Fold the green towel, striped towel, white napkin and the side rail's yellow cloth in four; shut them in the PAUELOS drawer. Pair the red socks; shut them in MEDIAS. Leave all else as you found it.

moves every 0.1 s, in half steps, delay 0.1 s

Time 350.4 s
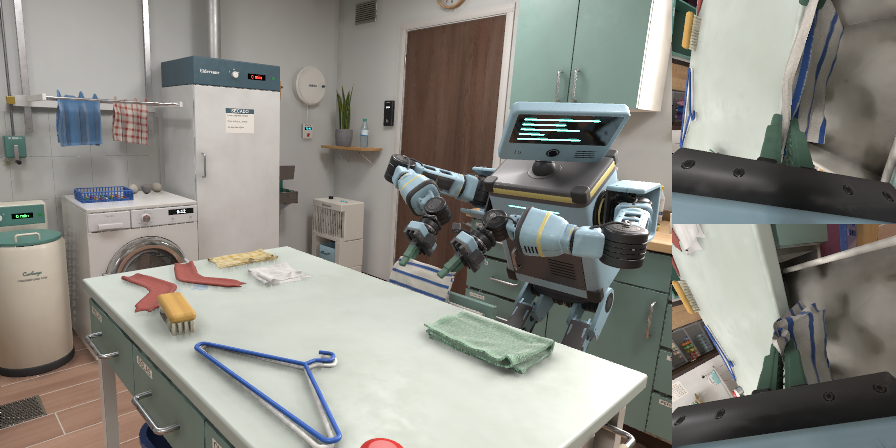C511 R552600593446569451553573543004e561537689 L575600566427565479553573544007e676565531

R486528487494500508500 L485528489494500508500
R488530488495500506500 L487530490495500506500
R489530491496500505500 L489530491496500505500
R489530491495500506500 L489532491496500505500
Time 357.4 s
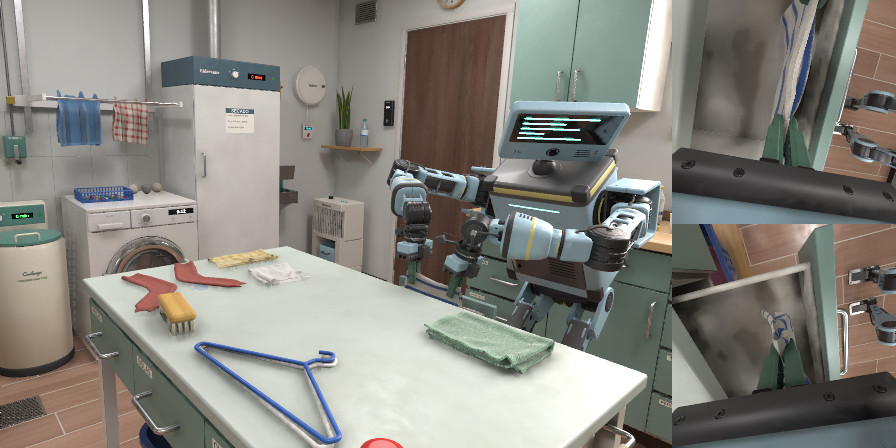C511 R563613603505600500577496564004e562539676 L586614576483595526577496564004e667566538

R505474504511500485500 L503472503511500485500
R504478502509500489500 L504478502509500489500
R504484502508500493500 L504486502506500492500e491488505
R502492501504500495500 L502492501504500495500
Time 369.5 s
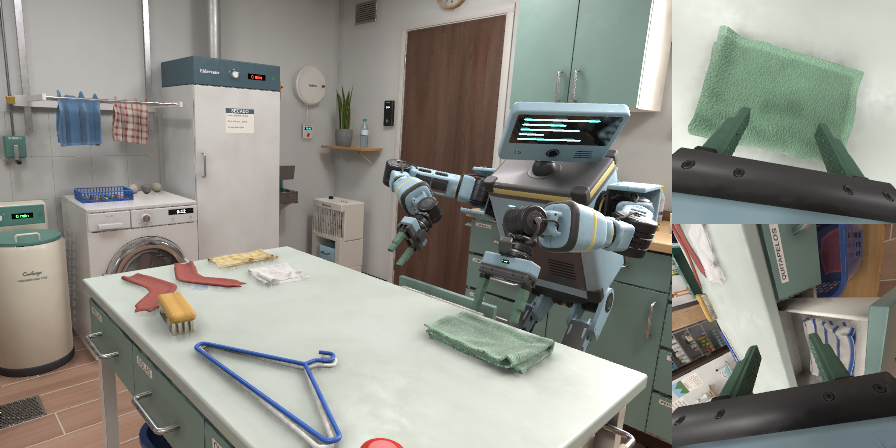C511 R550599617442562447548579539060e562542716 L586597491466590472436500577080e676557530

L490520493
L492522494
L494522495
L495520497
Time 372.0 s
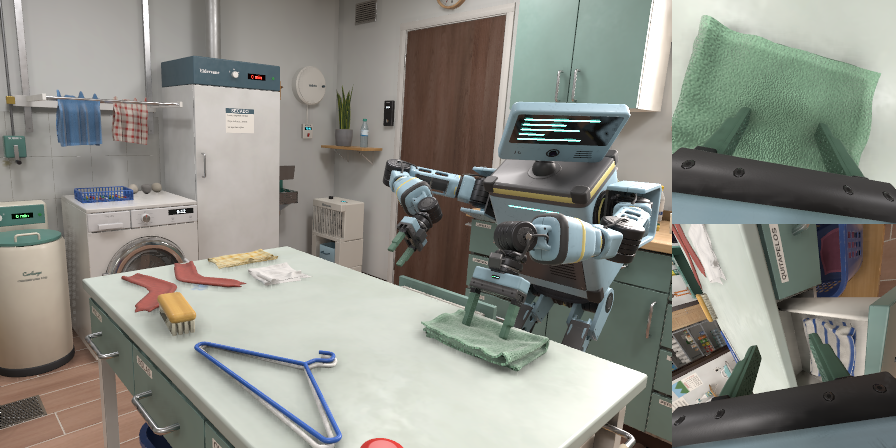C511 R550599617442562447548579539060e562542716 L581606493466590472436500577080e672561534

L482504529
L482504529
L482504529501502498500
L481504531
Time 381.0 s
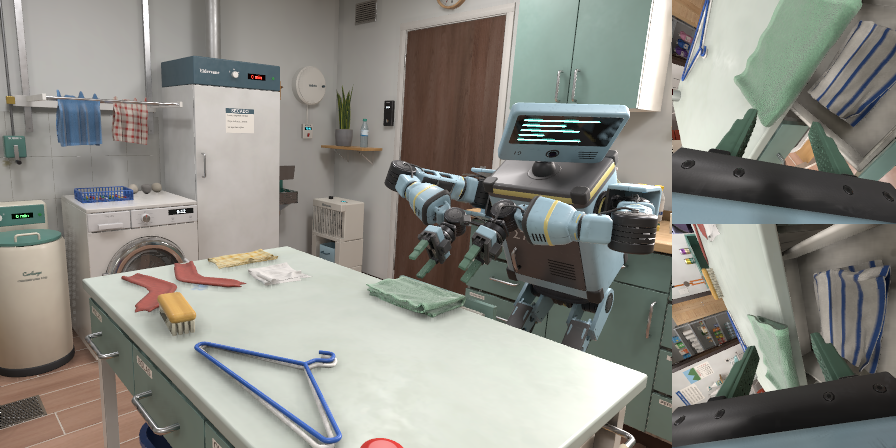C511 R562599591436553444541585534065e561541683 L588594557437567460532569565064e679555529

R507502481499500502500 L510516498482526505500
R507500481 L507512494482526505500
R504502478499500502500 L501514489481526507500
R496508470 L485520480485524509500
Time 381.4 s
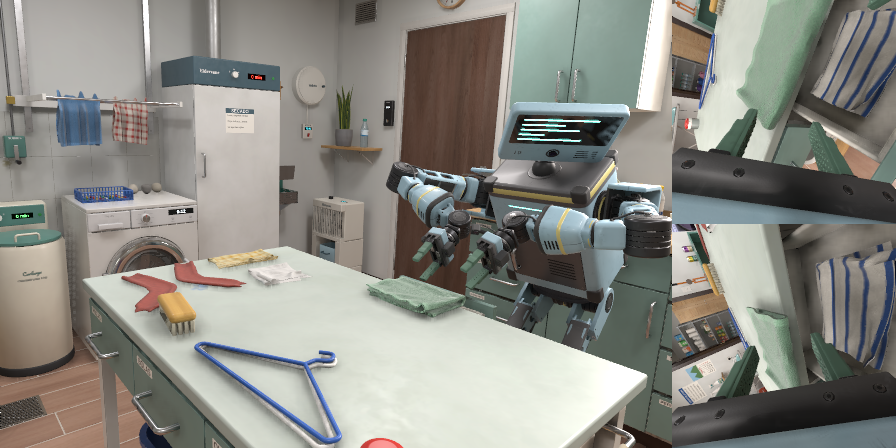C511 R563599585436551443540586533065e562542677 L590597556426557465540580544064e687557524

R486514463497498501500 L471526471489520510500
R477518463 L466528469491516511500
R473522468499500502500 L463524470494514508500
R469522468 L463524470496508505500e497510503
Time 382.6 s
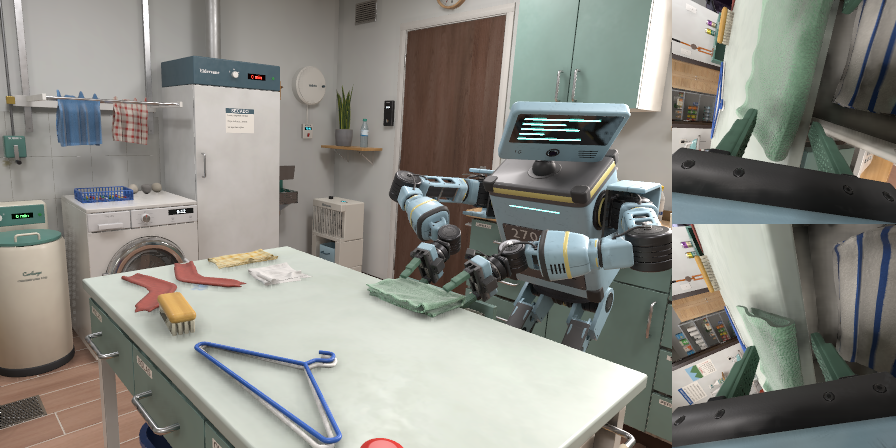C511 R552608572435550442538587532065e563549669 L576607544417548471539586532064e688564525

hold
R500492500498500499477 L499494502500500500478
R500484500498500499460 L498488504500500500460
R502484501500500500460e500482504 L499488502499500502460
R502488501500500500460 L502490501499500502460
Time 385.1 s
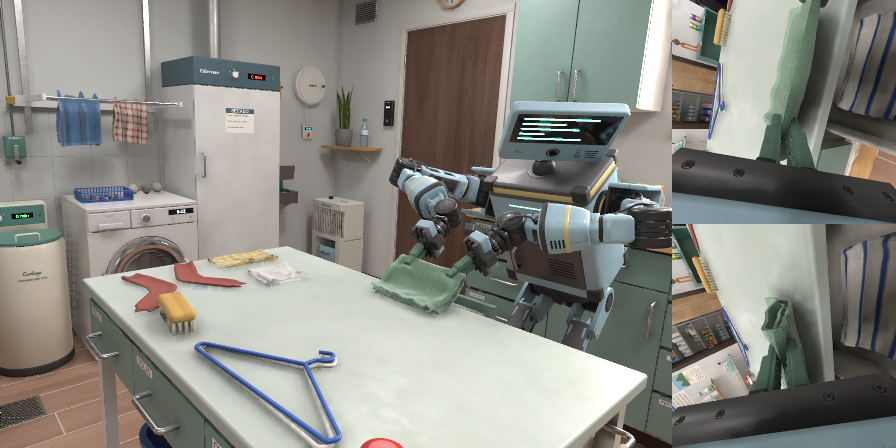C511 R553592575441560446546580539009e564537674 L576592547422558476547580538008e686550525

R497466507506500492500e504472515 L497466507506498492500
R496468509509500491500 L498468508506500492500
R497466512509500491500 L498466510509500491500
R499468513509500491500 L499468511509500489500
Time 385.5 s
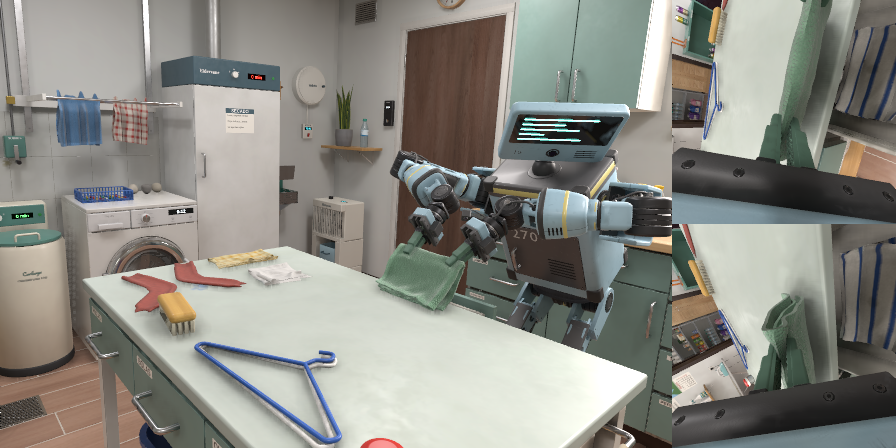C511 R552584576445567450552574543009e565530677 L575584549426564479552574543008e684543527

R498468514509500491500 L499470513508500488500
R500470515509500491500 L500468515507500490500
R501470518509500491500 L501470516507500490500
R502470521509500489500 L502470519509500491500
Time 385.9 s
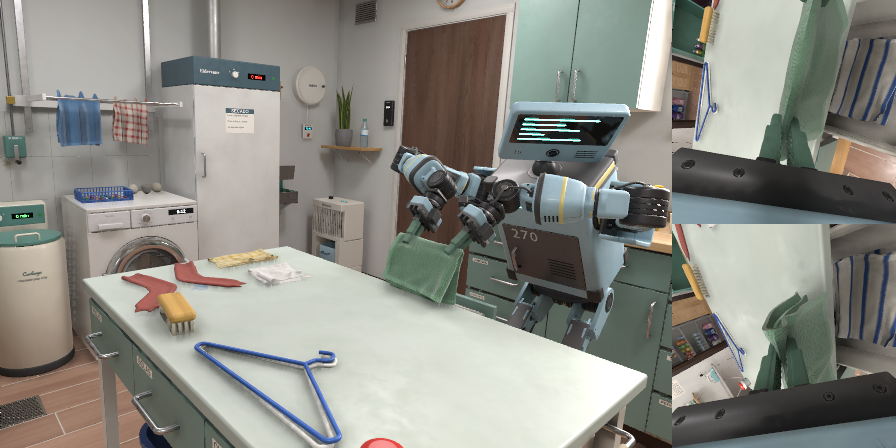C511 R552577580450573454556568547009e566526680 L575577552431570483557567547008e682539529

R502472521509500489500 L503470521509500489500
R503472523509500489500 L503474523509500489500
R503478528509500489500 L504478526509500489500e486476516
R505482531510502487500 L506484529510498487500
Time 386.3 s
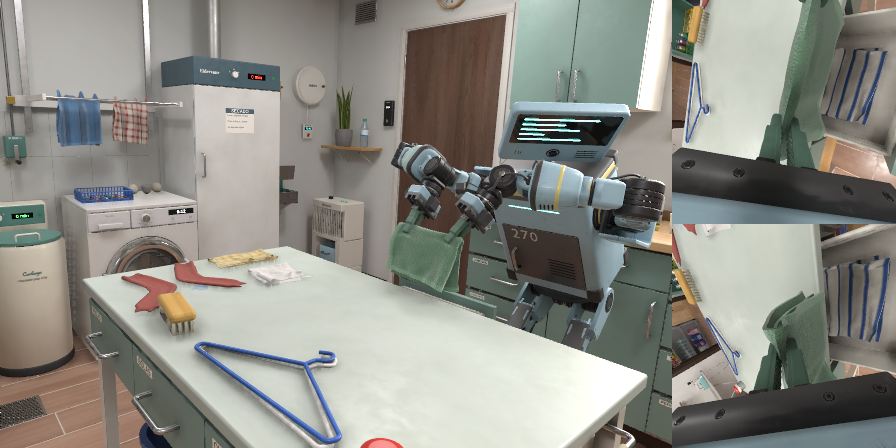C511 R552571584456580459561560551009e566523683 L575571556436576488562560551008e680534532

R508490535510502487500 L509492533509498486500
R510500535509500489500 L512500536508500488500
R512506536509500491500e500492524 L515504535509500491500
R515506535508500493500 L515504534508500493500
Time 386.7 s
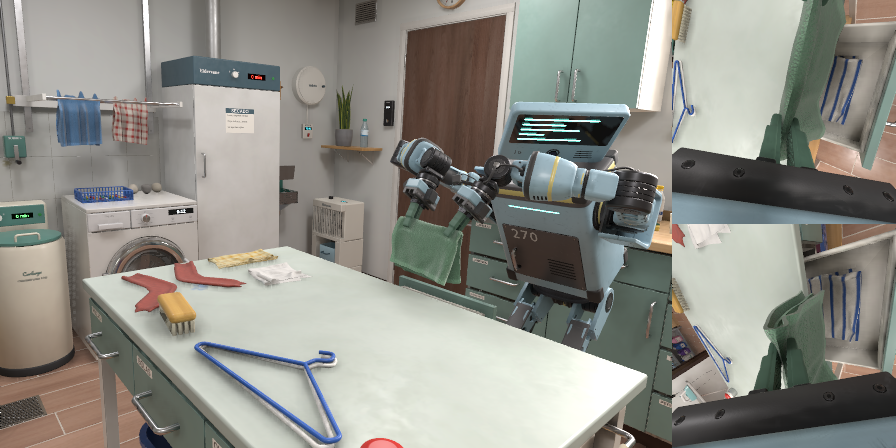C511 R554569592463586464566552555009e566522688 L577569564443582493566551555008e677532534

R516506536508500493500 L517506534506500492500
R515510535507500490500 L518512533506500492500
R510518527506500492500 L511518525505500494500
R503528517 L506528516504500495500
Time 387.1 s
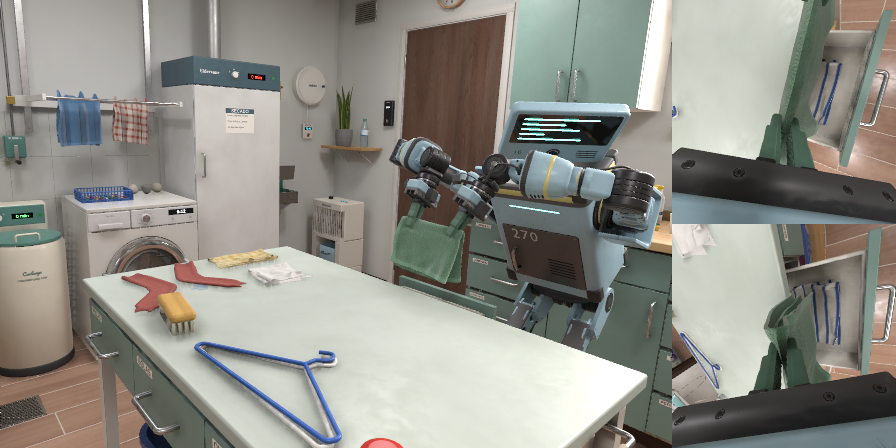C511 R557571599468589468568546557009e565523693 L581571571447585497569545557008e676532535

R500534509 L501534507
R497536503500500500500 L497536501498500499500
R496536500499500502500 L498536499497500501500
R497538501498500504500 L498536499499500502500e500514496
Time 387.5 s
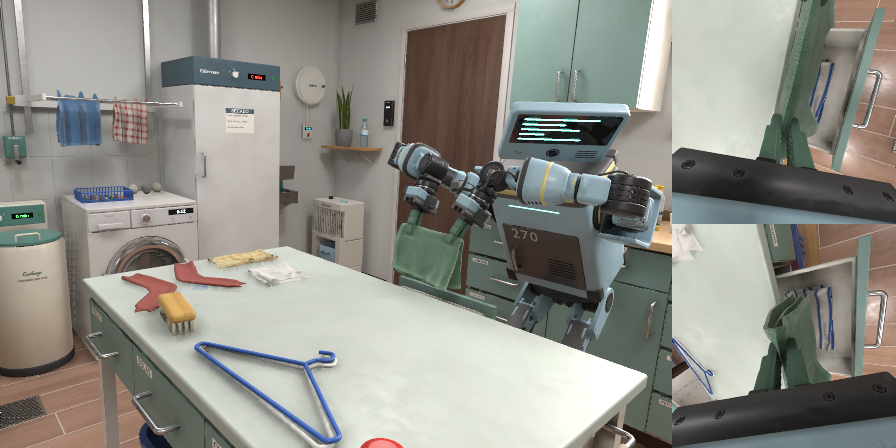C511 R557578600468589468568545557009e564526693 L581578573448585497569545557008e675536534

R497536501498500504500 L496536498498500504500e502508496
R496536500497500503500 L495536497496500505500e499512497
R489534495494500508500 L492534494492500507500
R486532491490500513500 L489532491490500513500
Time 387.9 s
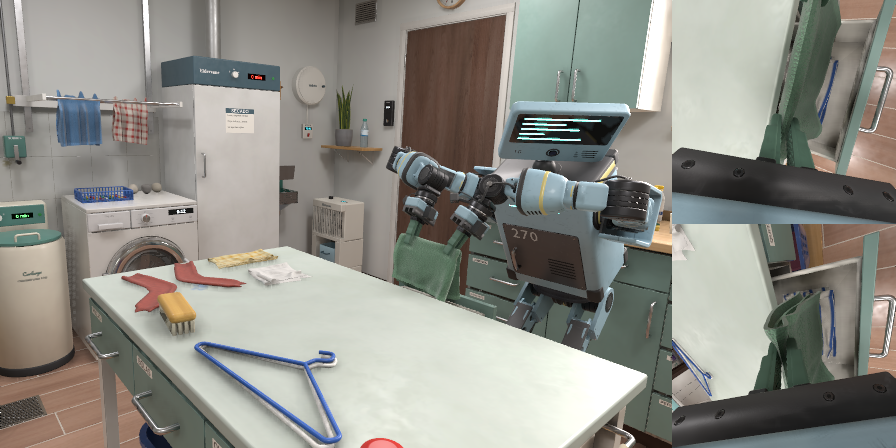C511 R556586600465587466567549556009e562530694 L580586573445583495567548556008e674539534

R486530487489500515500 L484528486488500516500
R483528485486500516500 L483528484486500516500
R481526485486500516500 L482526483486500516500
R479526484485500517500e495518496 L481526485486500516500
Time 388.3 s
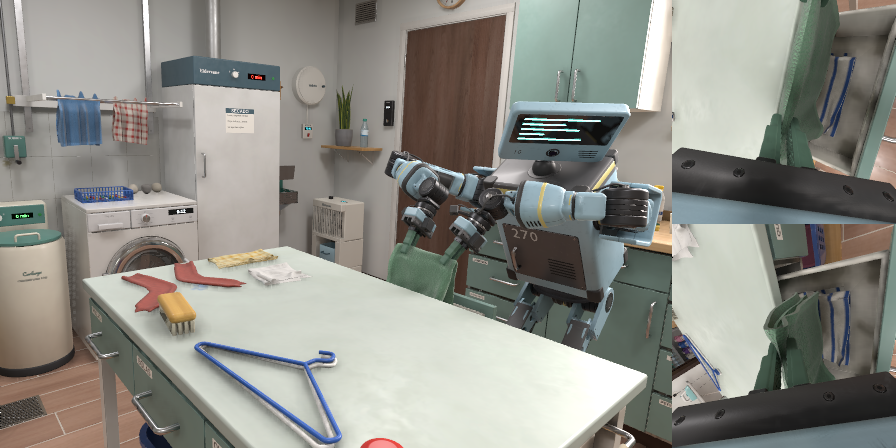C511 R553593597456579458561561551009e561534693 L576592570436576487562560551008e674543533

R481526485488500516500e495516496 L483526485486500516500
R483528485488500516500 L484526486488500516500
R483526485486500516500 L483526485488500516500
R484526486486500516500 L483526485486500516500
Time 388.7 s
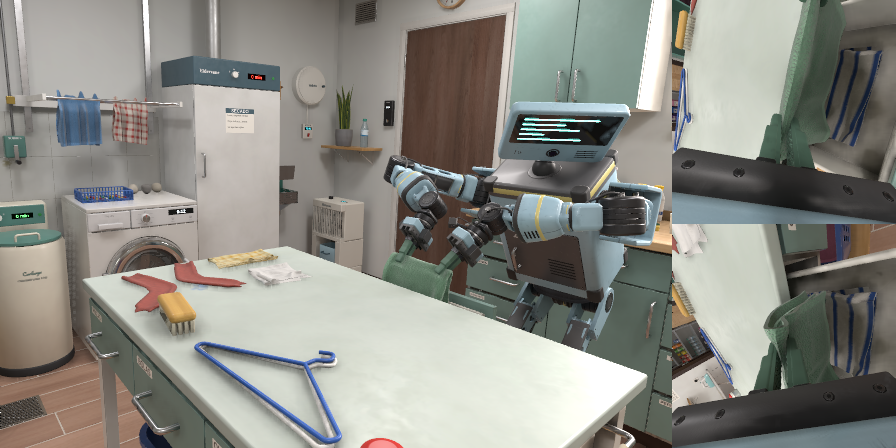C511 R549599594447570452554571545009e560539692 L573598567428567481554571545008e673549533

R487520490490500513500 L487520490490500513500
R491514491491500509500 L493514492493500510500
R495506496495500506500 L496508494495500506500
hold
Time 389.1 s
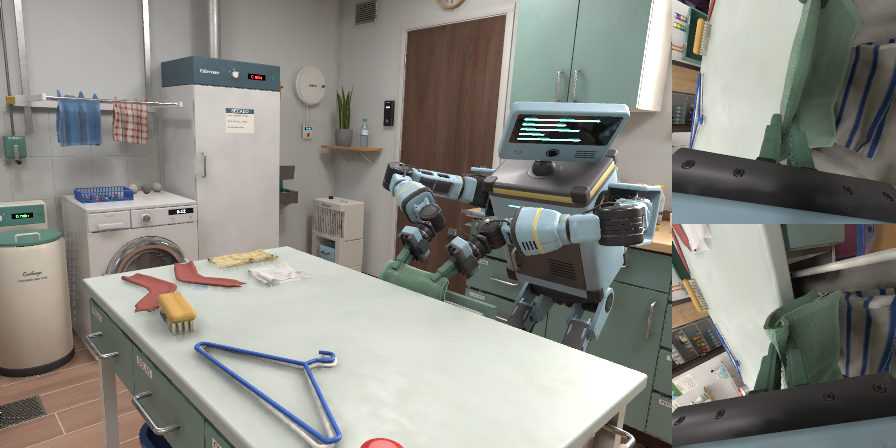C511 R547603592442562447548578540009e559544691 L570603564423560477548578540008e673553533

hold
hold
hold
hold
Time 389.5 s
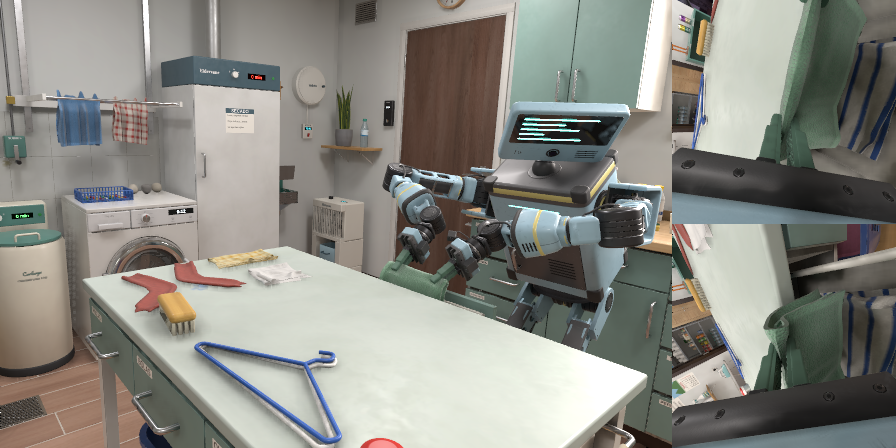C511 R547603592442562447548578540009e559544691 L570603564423559477548578540008e673553533

hold
hold
hold
hold
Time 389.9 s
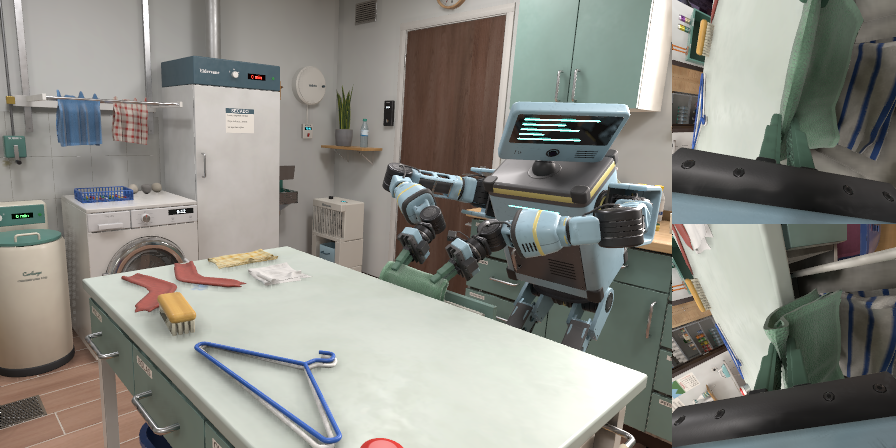C511 R547603592442562447548578540009e559543691 L570603564423559477548578540008e673553533

hold
hold
hold
R498504499 L498502499
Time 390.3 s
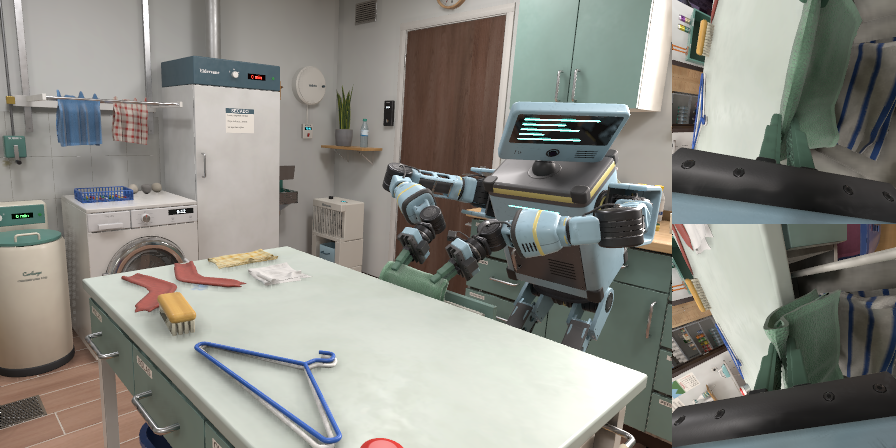C511 R547603592442562447548578540009e559543691 L570603564423559477548578540008e673553533

R496508498497500503500 L496506498497500503500
R495512497496500505500 L495512496496500505500
R495514497496500505500 L495514496496500505500
R495514497496500505500 L494514495496500505500
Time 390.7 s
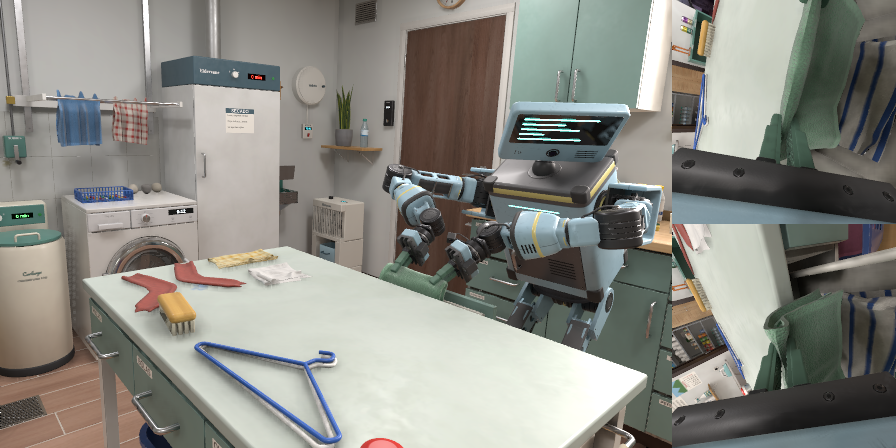C511 R546604592441561446547580539009e559545691 L569604564422558476547579539008e672555533

R495516497496500505500 L495516496496500505500e497510503
R496516498497500505500 L496516498496500505500e497510503
R498518499497502505500 L498516499496500505500e497514503
R498516499 L500516500e497516503
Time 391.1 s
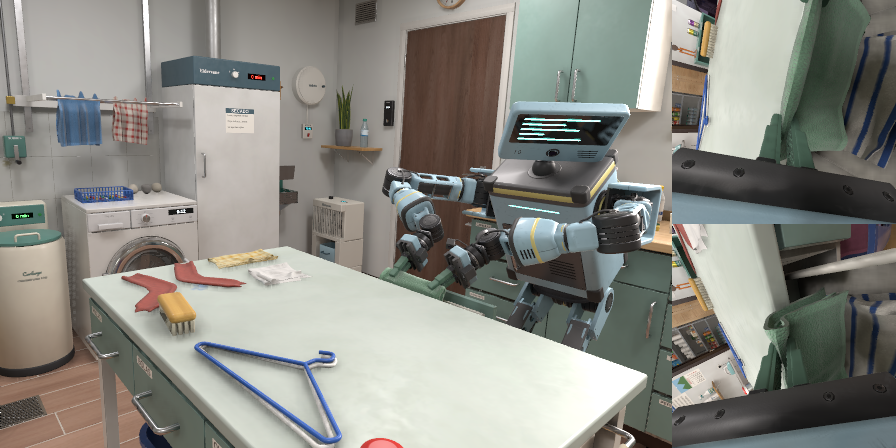C511 R545608591439558445544582537008e559549689 L568608563420555474545582536008e672558534

R500516500497500503500 L502516501e499516502
R501518503 L502518501e499512502
R503518503501500498500 L504518502500500500500e497508503
R506516507504500495500 L506518505503500497500
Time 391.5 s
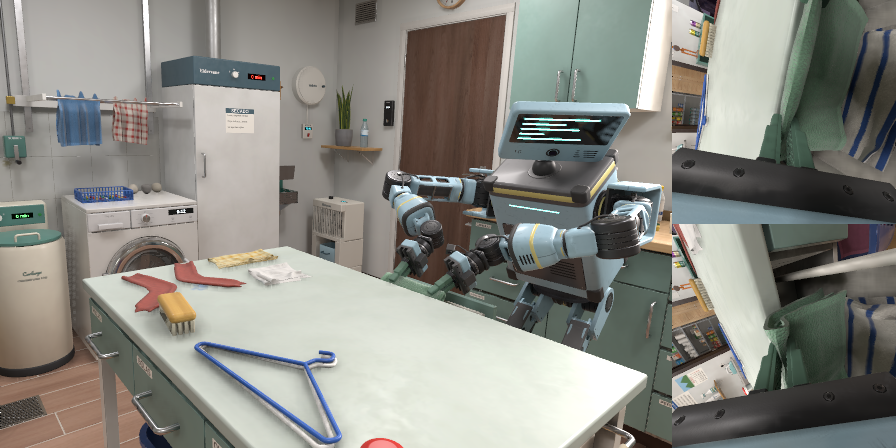C511 R545612591439556445544583536008e559551689 L568612563420554474544582536008e671560534

R509514509505500494500 L510514507506500492500
R511512509506500492500 L512512508506500492500
R513512510508500493500e501490498 L513512510506498492500
R513512510508500493500e501488498 L514514509506498492500
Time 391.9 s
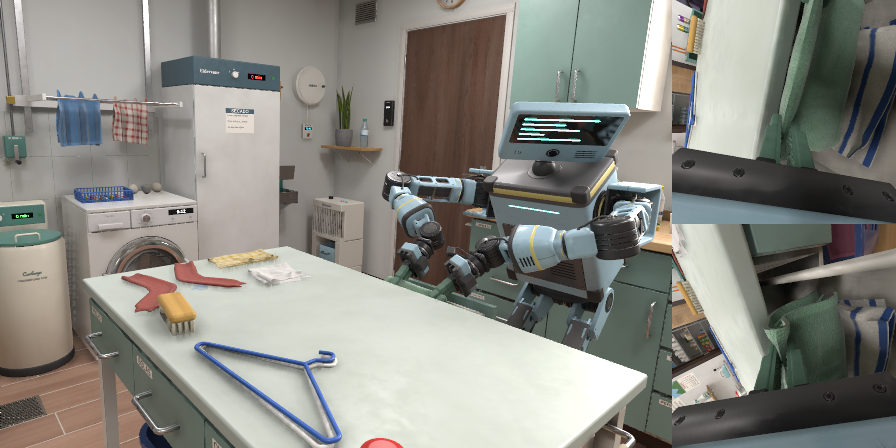C511 R547615593442562447548578540009e559551689 L571615565423559476548578540008e672560534

R513514510508500493500 L513514510506500492500
R510514511509500491500 L513514510509500489500
R510512511509500489500 L513512510510500487500
R511512509510502487500 L512512508510500487500
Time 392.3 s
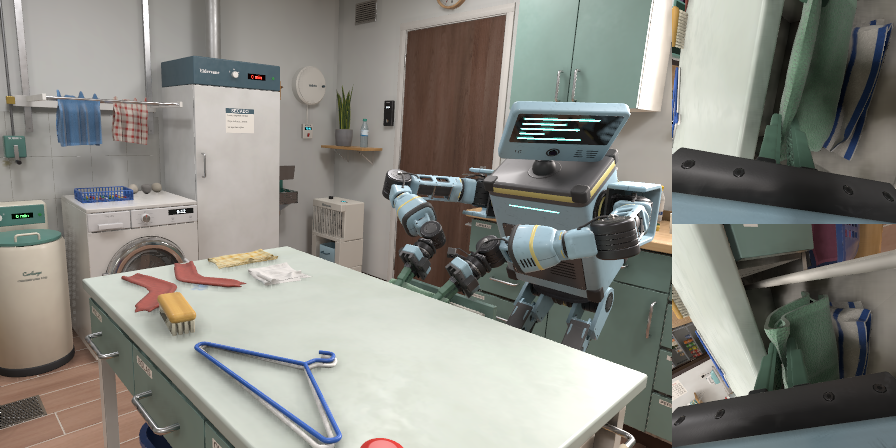C511 R550618595446568451552573544009e559549689 L573618567427566480553572544008e672560534

R513514510511502485500 L512514508510500487500
R512514512511500485500 L514514509510500487500
R512512512510500487500 L513512510510500487500
R510512511510500487500 L513512510510498487500
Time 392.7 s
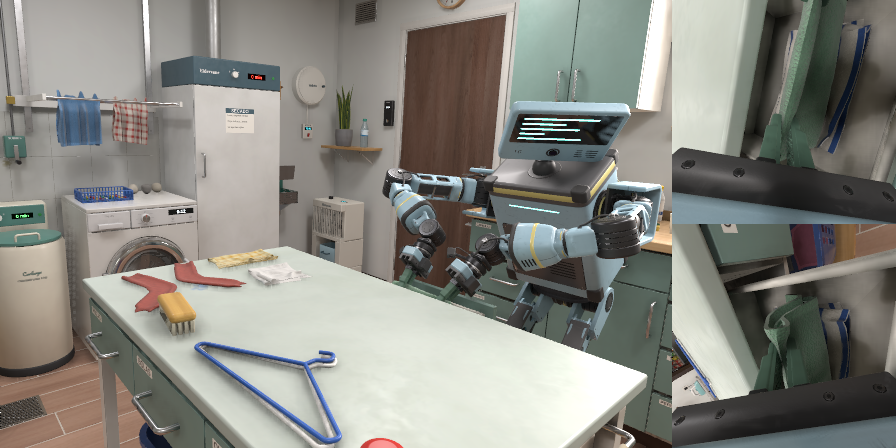C511 R553621597453577456559564549009e559548689 L576621570433573485559564549008e672559534

R511512509512500488500 L514512509510498487500
R511512509512500488500 L514514509511500485500
R512512512510500487500e502488492 L512514508511500485500e497490501
R512512512510500487500e502486496 L512512508510500487500
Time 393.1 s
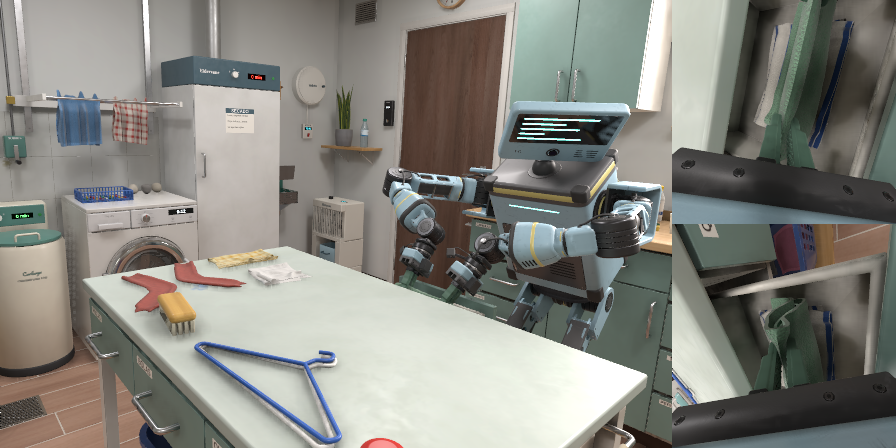C511 R555623599460584462564555553009e559547688 L578623572441580491565554554008e671558534

R510512511513502486500e501494494 L514512509510500487500
R511512509513502486500 L514512509510500487500
R511514509510500487500 L512514508511500485500
R507508508510500487500 L508510506511498485500
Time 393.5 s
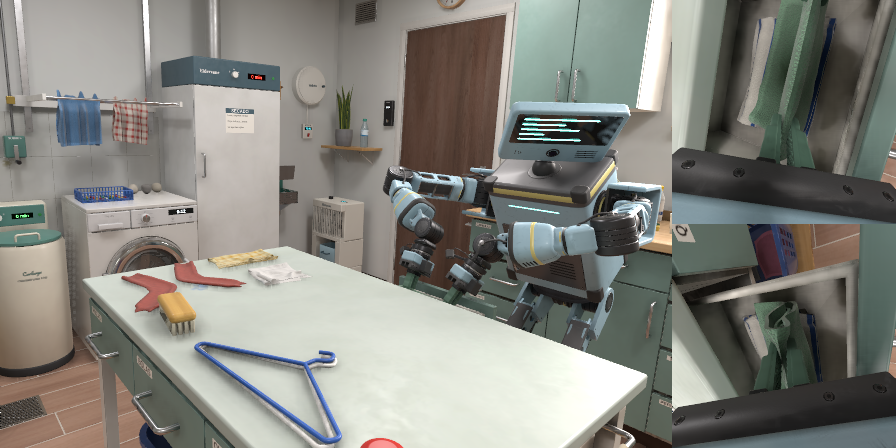C511 R558626601467589469569545557009e559546687 L581626574447585496569545557008e671558534

R507510508510500487500 L508512506510500487500
R506512507510500487500 L509514504509500486500
R506512505512500488500 L509512504510500487500
R506512505513500486500 L509512504511500485500
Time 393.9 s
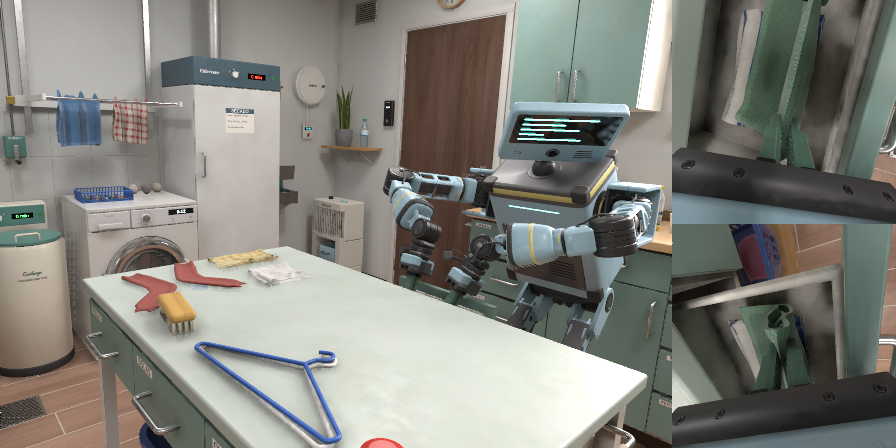C511 R559628603476594475573534560009e559547685 L582628575456590504573533560008e670560535

R505512504510500487500 L506512501510500487500
R502510505509500489500 L504508502507500490500
R503506503508500493500 L503506503506500492500
R501502503
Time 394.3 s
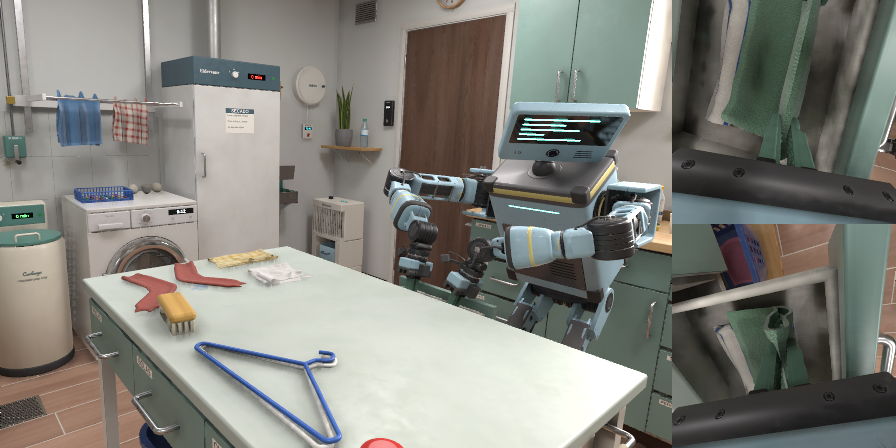C511 R560631604484597482575524562008e560548683 L583630576463592510575524562008e669561536

hold
R499500502501500498500
hold
hold
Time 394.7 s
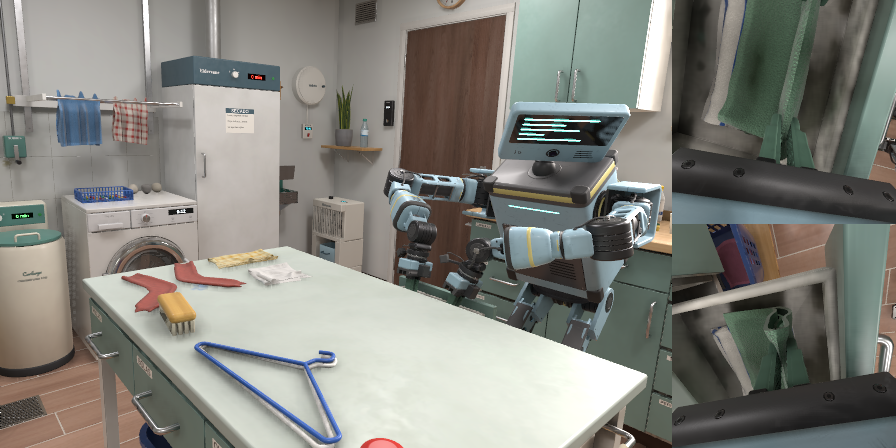C511 R560631604485597483575523562008e560548683 L583631576464593511575522562008e669561536

hold
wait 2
R505496504504500495510 L507496503503498493510
R509492509509500491519e502490490 L513492506507498490519
R510486507509500489500 L511486505509500491500e497490501
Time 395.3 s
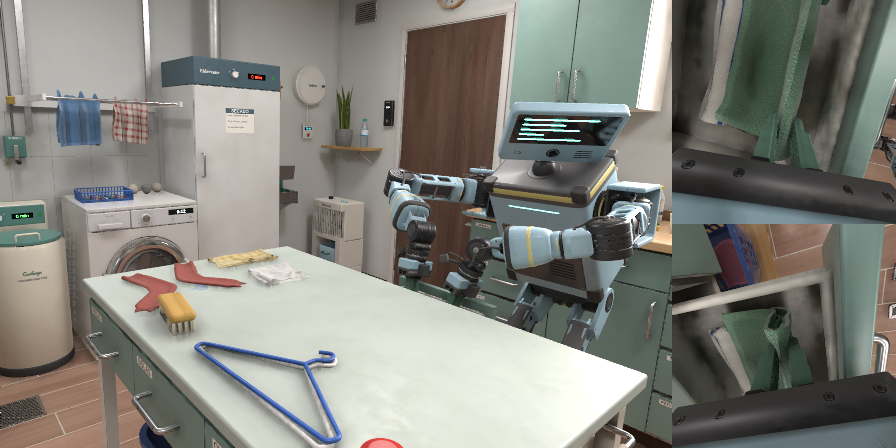C511 R561630604487598485575520563021e560548683 L584630576467594512575519563023e669561536

R509482504508500493500 L506482505506500492500
R505474503504500495500 L503474503
R505466504501500498503 L505466504501500498503
R503450503497500503500 L503450503499500502500
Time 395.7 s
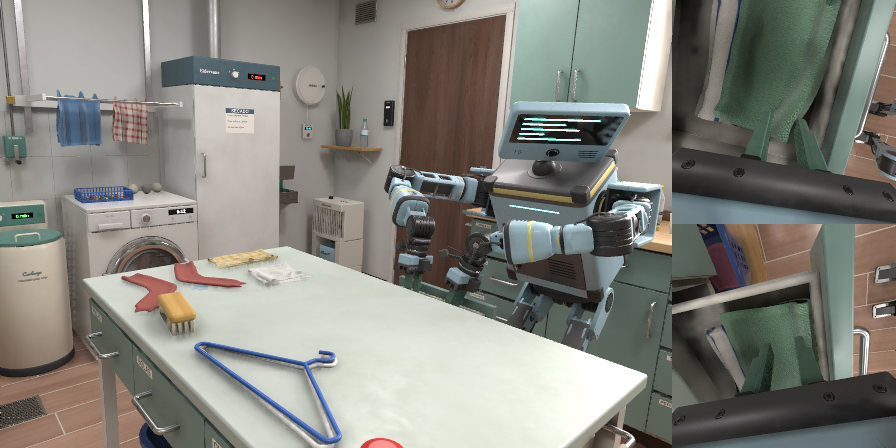C511 R563624606492599489576513563030e560544683 L586624577471594515576513564030e669558535

R504440502495500506504 L503440503495500506504
R499434497493500510500 L498434499491500511500
R495434496490500513506 L495434496490500513506e511454494
R494438495489500515500 L492436494490500513500
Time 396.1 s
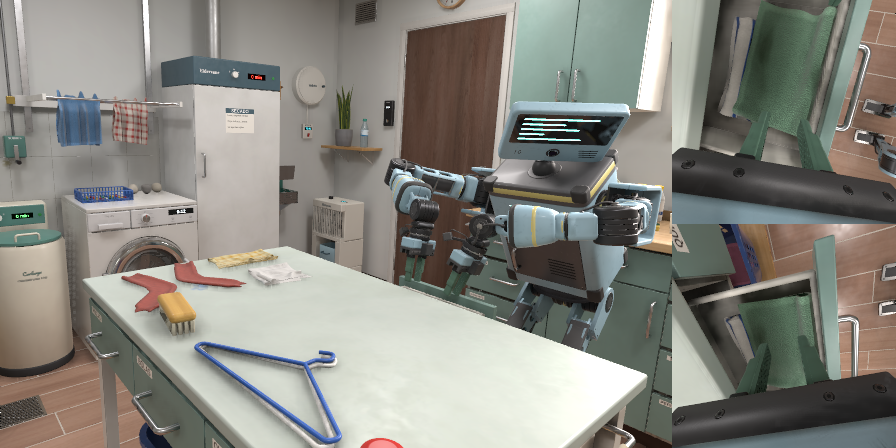C511 R563612605486598484575521563040e561539687 L586612578465593511575521563040e671552534

R492444494490500513500 L492444494490500513500
R495466496494500508500 L495468496494500508500
L496488498
L498500499
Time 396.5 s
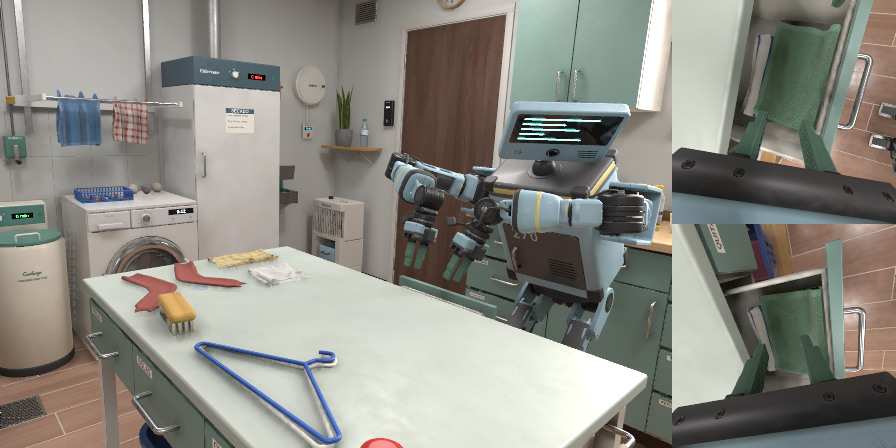C511 R562603605478595478573530561040e561534690 L585603577458591505573530561040e673545534

hold
hold
R500500500
R496496498500496500505 L503498499499500502505
R494488495504492502500 L505492494
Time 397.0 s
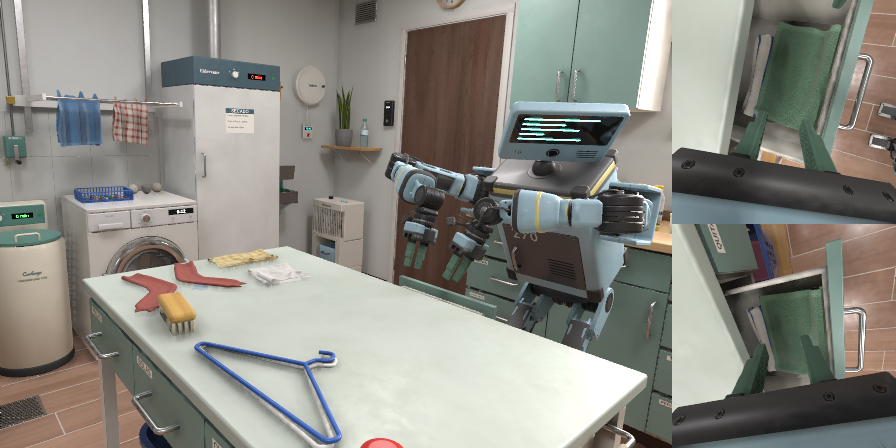C511 R561603604479595478573530561040e561534690 L585603576458591505573530561040e673545534

R487480490506484505500 L509484489498500504500
R482472483508476506500 L514480484497502505500
R476468480510472507500e508482477 L517478482497502505500
R474468479512470508500 L522478477497500505500
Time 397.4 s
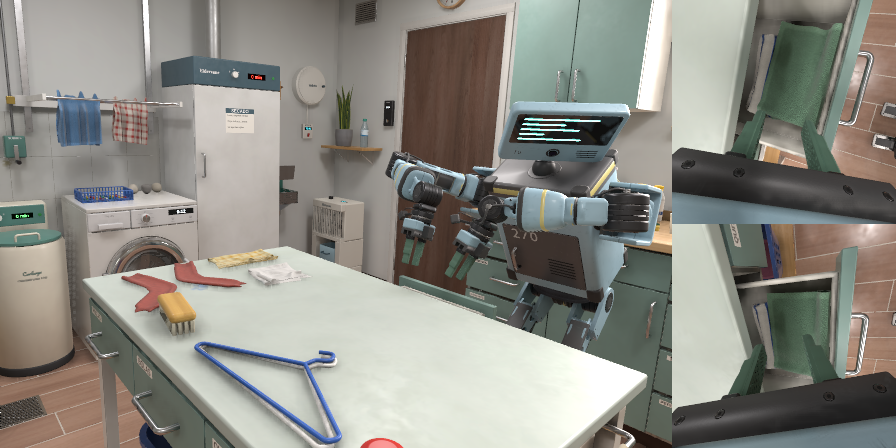C511 R558598602478596480563529572045e562531687 L587599574456589504573533560045e677544531

R473472477512470508500 L526478477497500505500
R472476474512470508500 L528482478497502505500
R469480472512470508500 L528484478497502505500e540490481
R469484472510472507500 L529486476497502505500e539490483
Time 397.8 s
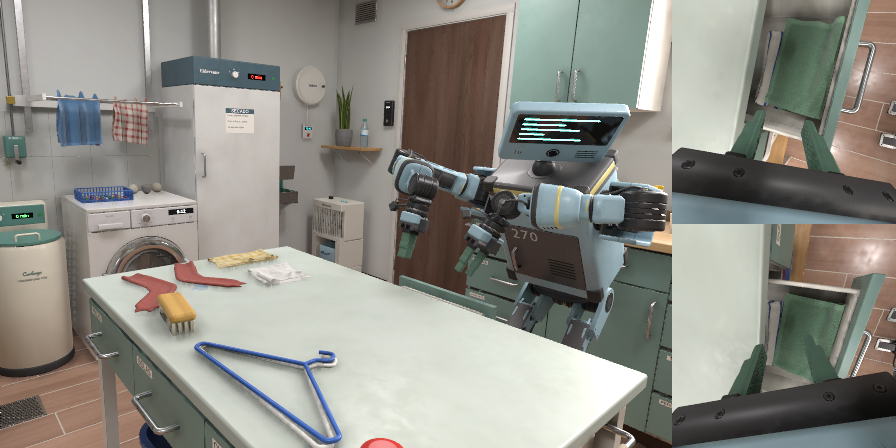C511 R553593597477596483546526585045e564530682 L592595570452588503572537559045e683542528

R469490472509472509505 L529488476497500505505e541494482
R471494473508470510500 L529492476497500505500e538498484
R474500475508470510500 L527496479498502504500
R473498477506470511500 L524494480500502504500
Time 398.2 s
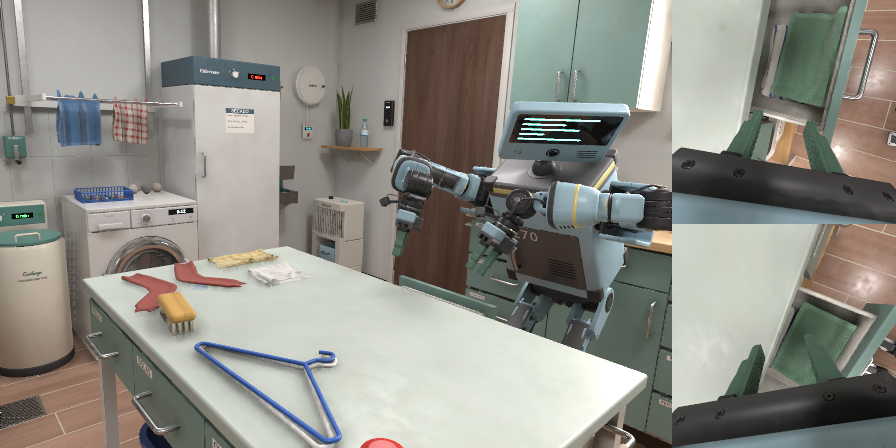C511 R546591591474595485522521595050e565531674 L599593564448586501570542558050e694541523

R476498476504470511500 L524496482499502506500
R476498476504470511500 L525498483
R474498475504470511500 L526496481498500504500
R474500475504470511500 L529496480498500504500
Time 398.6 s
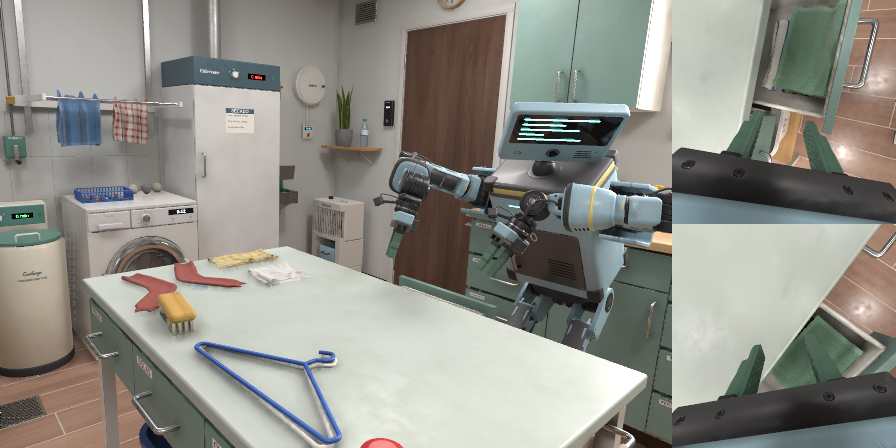C511 R540590586470594482498518598050e566532670 L604592560445584501569544557050e702542520

R475500473505470509500 L529498480499502506500
R474500470506470511500 L529498480
R472500470506470511500 L532498479498502504500
R471500471504470511500 L533498482498502504500
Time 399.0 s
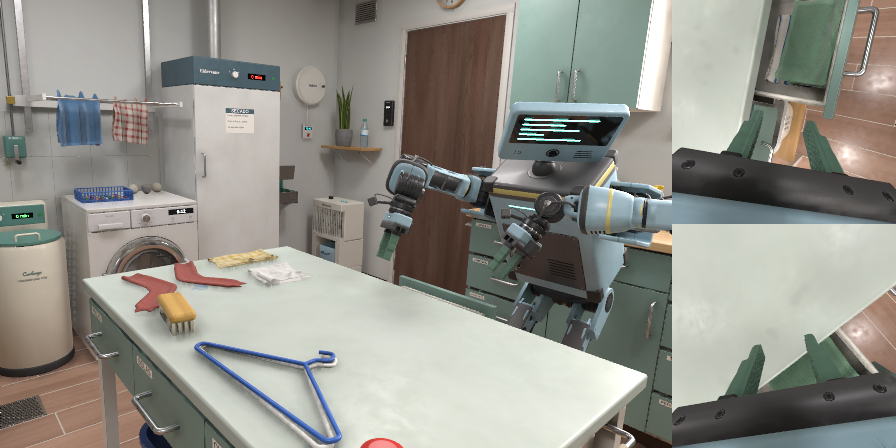C511 R535590580468592479477514596050e567534667 L610591556442582501568547556050e709544519

R471500471504470511500 L533498480499500506500e548502496
R472498470504470511500 L534498478499500506500
R471498467504470511500 L537498477498502504500
R471502467506470511500 L537498477498502504500
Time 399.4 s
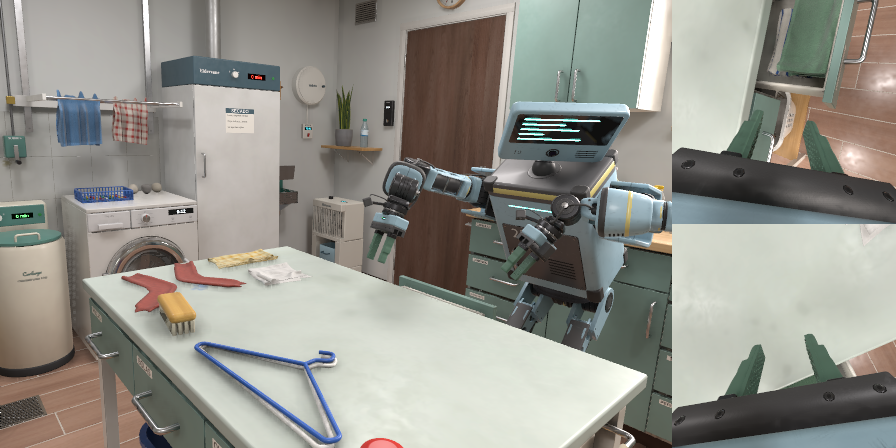C511 R528590573466590474453507588050e569538659 L618591551439579501566551555050e722545517

R474500470505472509500 L532498479
R480500477503478508500 L525500485499500502500
R484498486502488505500 L515500491499500502500
R494500495
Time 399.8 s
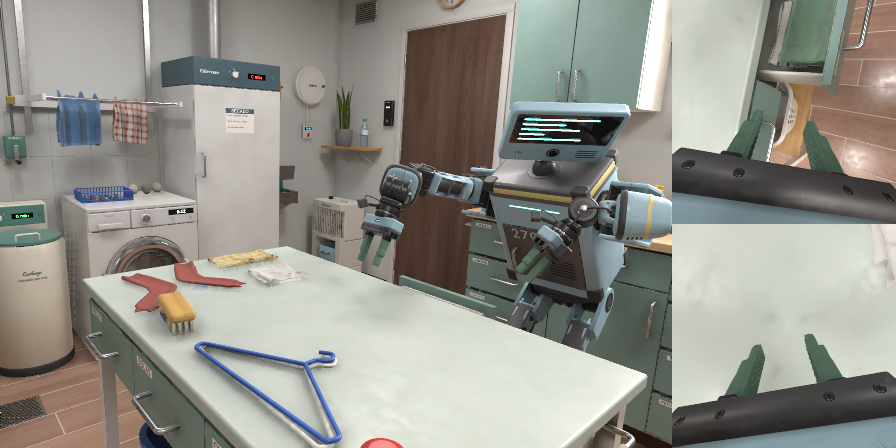C511 R523590568465589471437501578050e572541654 L625590547437578500566553554050e730547518

R499500497500498500500
L500500500
hold
hold
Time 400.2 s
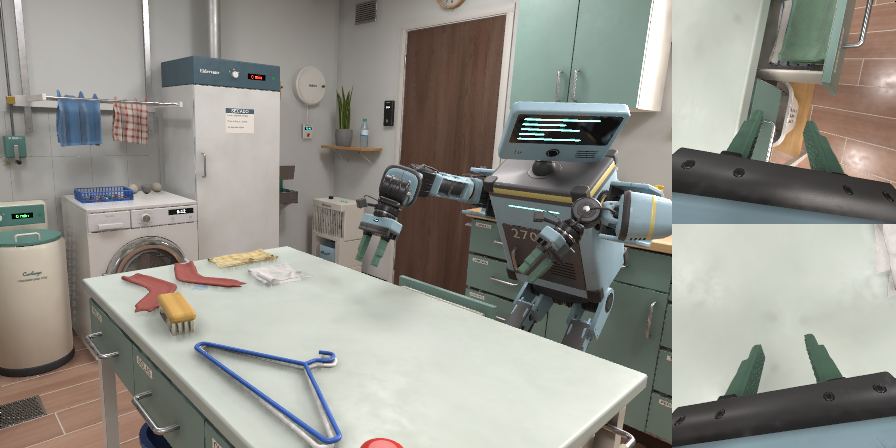C511 R522590567465589471436500577050e572541653 L625590547437578500565553554050e731547518

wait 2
B501498500
B502493500
B504488500
B506483500
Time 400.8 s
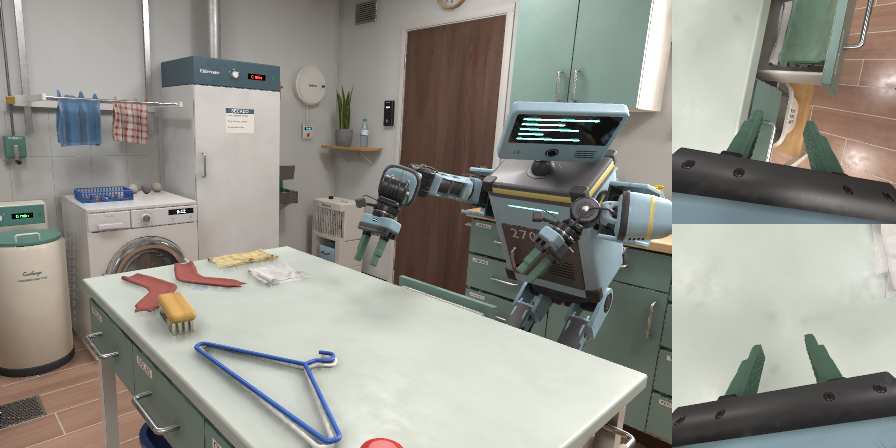C511 R520590568465589471436500577050e570541655 L623590548437577500565553554050e728547519

B508479500
B510475500
R499502502 B511472500
B512468500
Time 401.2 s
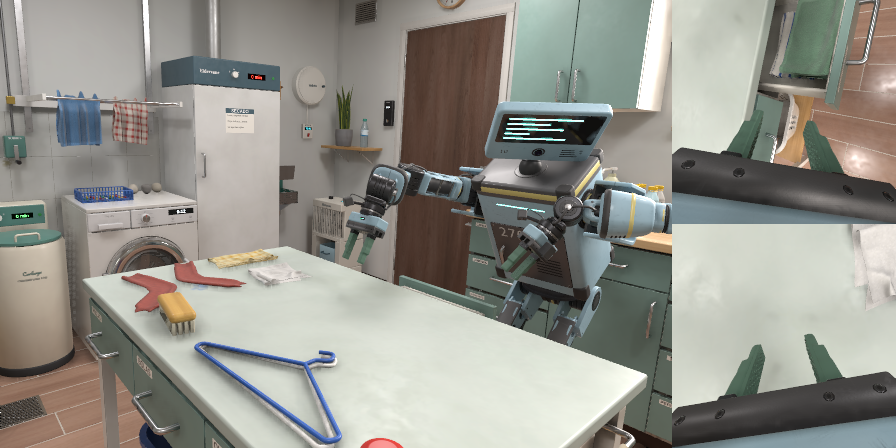C511 R510590574465589471436500577050e560541660 L613590554437577500565553554050e719547525

B513466500
B514465500
B514464500
B514463500
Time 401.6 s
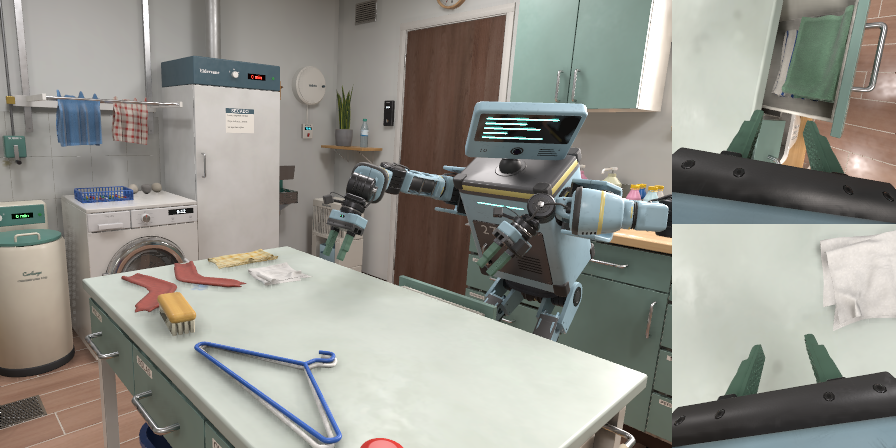C511 R496590582465589471436500577050e546541669 L599590562437578500565553554050e704547533

B514462501
B514463501
B514465500
B513467500
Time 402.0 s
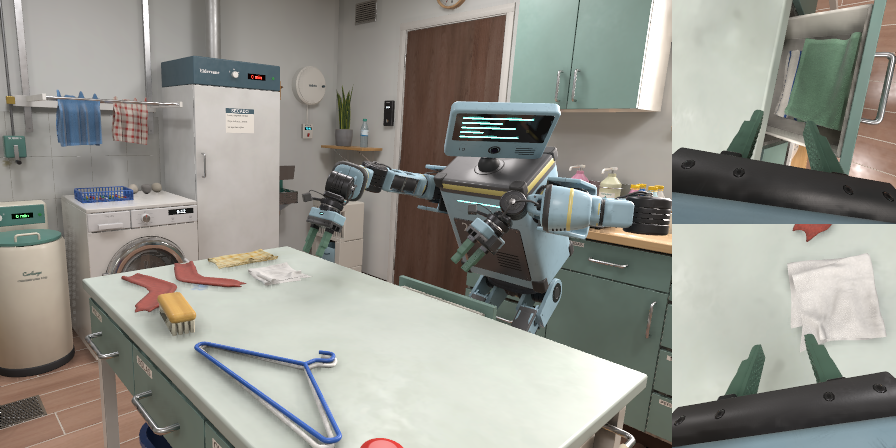C511 R481590590465589471436500577050e531541677 L584590570437578500565553554050e689547541

B512470500
B511473500
B509477500
B507481500
